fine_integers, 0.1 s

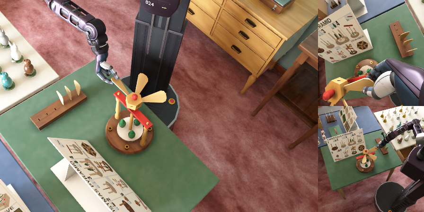R 438 -66 304, 22 88 -43, 34 -48 -81, 14, tips 13 26 105, 20 52 105, 5 53 106, -8 35 52, -18 34 47. Base. Camera 1077 161 1284, -51 -2 -86, -27 95 14
43802,-6611,30400,-20345,-2258,-4467,1388,1256,2562,10489,1957,5162,10539,489,5260,10566,-800,3476,5214,-1814,3379,4669,0,0,0

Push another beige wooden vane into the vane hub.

43280,-9198,31443,-20392,-2414,-4489,1813,1264,2372,10487,1955,5436,10546,487,5514,10573,-800,3376,5514,-1807,3306,4894,3,-14,1
